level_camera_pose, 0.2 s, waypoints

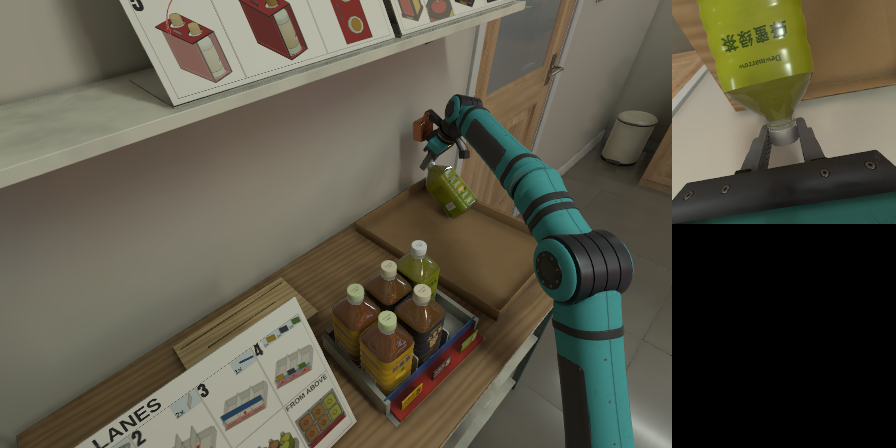R 264 615 1051, -31 90 30, -70 0 -72, 34. Camera 769, -4 63 78, 100 7 0
R566654513469590530430500428034

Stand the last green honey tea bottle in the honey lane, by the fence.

R573643506471592528430500428025
